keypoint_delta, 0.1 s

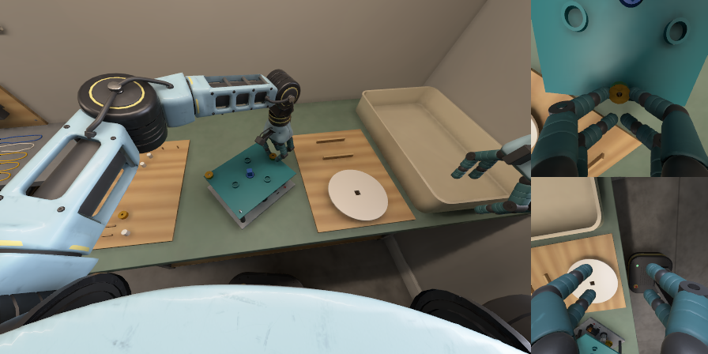R 431 313 173, 1 100 0, -3 0 -100, 63, tips 19 -40 131, 19 40 131, -19 40 131, -19 -40 131. L 37 455 398, 0 100 0, -74 0 67, 20, tips 19 18 131, 19 -18 131, -19 -10 128, -19 9 128. Base. Camera 1351, 0 84 55, 100 0 0

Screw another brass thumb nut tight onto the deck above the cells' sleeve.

R500500500500500504499500495t500499500i500500500m500501501r500500500 L505500489525500498476500504t500492497i500515495m500505498r500495498
